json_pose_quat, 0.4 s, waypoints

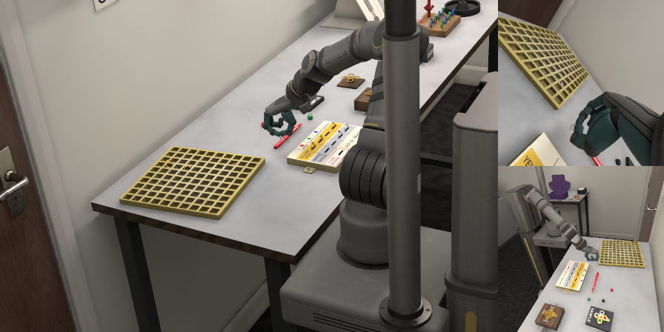R 427 -305 909, 3 -5 -100, 99 12 2, 0, tips 15 33 90, 17 42 92, 6 37 59. Base. Camera -466 1201 1844, 48 -72 -50, -86 -49 -11
{"arm": {"position": [0.427, -0.305, 0.909], "rotation": [0.028, 0.663, 0.748, -0.011], "gripper": 0.000, "thumb": [0.015, 0.033, 0.090], "index": [0.017, 0.042, 0.092], "middle": [0.006, 0.037, 0.059]}, "base": [0.000, 0.000, 0.000]}

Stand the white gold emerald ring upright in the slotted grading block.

{"arm": {"position": [0.342, -0.364, 0.903], "rotation": [0.152, 0.707, 0.687, -0.063], "gripper": 0.001, "thumb": [0.015, 0.034, 0.089], "index": [0.016, 0.041, 0.091]}}
